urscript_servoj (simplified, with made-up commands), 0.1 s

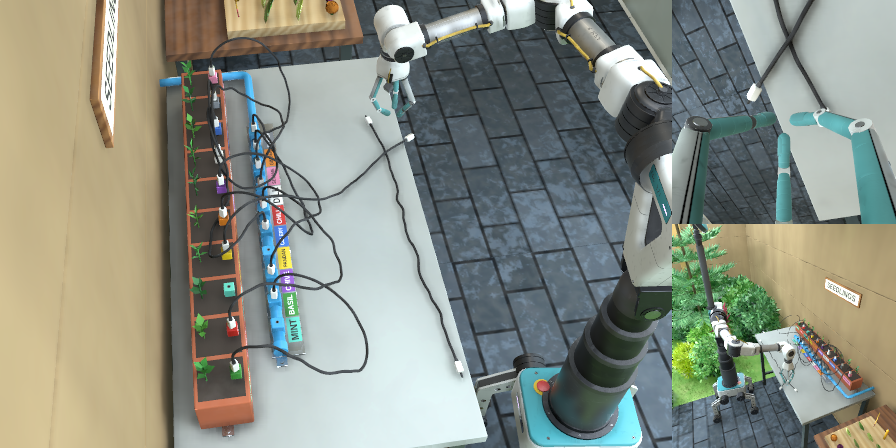R joints 96 77 -108 89 87 -81 54, 487 -623 873, -7 -7 -99, 75 -66 0, 19, tips 0 -17 198, 13 7 198, -14 8 198. Torso joints 361. Base. Camera 653 889 2294, -1 -62 -78, -100 1 0
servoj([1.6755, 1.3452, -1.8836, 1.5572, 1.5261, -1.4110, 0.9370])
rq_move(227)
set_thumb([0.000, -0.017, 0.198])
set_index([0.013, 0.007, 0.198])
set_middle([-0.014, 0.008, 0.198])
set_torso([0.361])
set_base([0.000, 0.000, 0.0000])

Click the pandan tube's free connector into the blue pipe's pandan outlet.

servoj([1.6937, 1.3581, -1.8651, 1.5692, 1.5280, -1.4380, 0.9425])
rq_move(216)
set_thumb([0.000, -0.020, 0.199])
set_index([0.017, 0.010, 0.199])
set_middle([-0.017, 0.010, 0.199])
set_base([0.000, 0.000, -0.0003])
